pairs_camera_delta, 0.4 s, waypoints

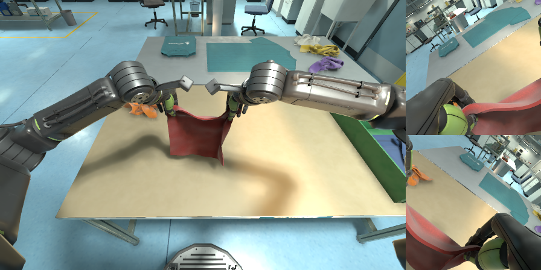R 89 -66 552, -7 61 79, -5 -79 61, 0, tips 16 39 125, 21 54 127, 7 52 126, -13 47 122, -28 49 109. L -91 -70 552, 14 60 78, -5 80 -60, 0, tips 11 -46 121, 18 -57 125, 4 -57 125, -13 -51 122, -28 -53 109. Base. Head 0 50. Camera 1441, 0 -64 -77

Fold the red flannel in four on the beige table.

R: position x=+3 y=-1 z=+3 rotation rx=+0.1 ry=-0.2 rz=+0.3 thumb thumb_x=+4 thumb_y=+41 thumb_z=-22 index index_x=-2 index_y=-25 index_z=-12 middle middle_x=-2 middle_y=-12 middle_z=-7 ring ring_x=+0 ring_y=+0 ring_z=+0 little little_x=+0 little_y=+0 little_z=+0 | L: position x=+2 y=-1 z=+2 rotation rx=-0.1 ry=-0.2 rz=+0.1 thumb thumb_x=+8 thumb_y=-25 thumb_z=-14 index index_x=+2 index_y=+21 index_z=-9 middle middle_x=+1 middle_y=+8 middle_z=-4 ring ring_x=+0 ring_y=+0 ring_z=+0 little little_x=+0 little_y=+0 little_z=+0 | base forward=+0 left=+0 turn_left=+0.0 | head pan=-0.1 tilt=+0.0
